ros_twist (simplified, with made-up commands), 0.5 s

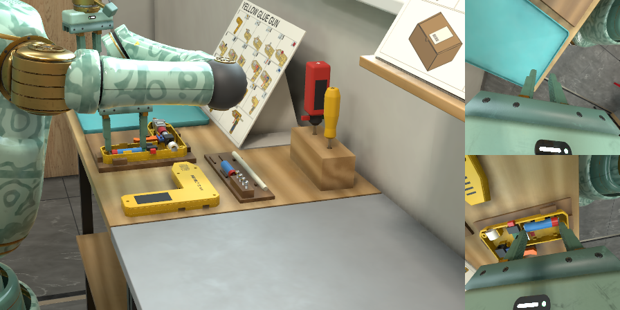R 378 -28 45, -1 0 -100, -95 32 0, 63. L 443 260 158, 0 1 -100, -100 1 0, 25. Base. Camera -347 -1388 616, 56 75 -36, 81 -59 2

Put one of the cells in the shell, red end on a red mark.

right_twist: {linear: {x: 0.001, y: 0.000, z: -0.002}, angular: {x: 0.00, y: 0.00, z: 0.00}}
right_gripper: {position: 0.067}
left_twist: {linear: {x: 0.000, y: 0.000, z: 0.000}, angular: {x: 0.00, y: 0.00, z: 0.00}}
left_gripper: {position: 0.025}
cmd_vel: {linear: {x: 0.000, y: 0.000}, angular: {z: 0.000}}
